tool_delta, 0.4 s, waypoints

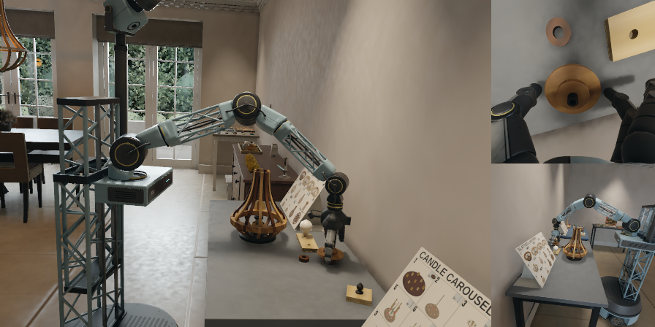R 373 625 1443, 0 100 0, 34 0 94, 117, tips 0 -71 176, 30 124 157, 0 69 178, -30 122 159. Base. Camera 674, 1 20 98, 100 -5 0

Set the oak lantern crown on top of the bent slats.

R500500500500500500468t500512500i500500500m500485500r500502498 B500500500
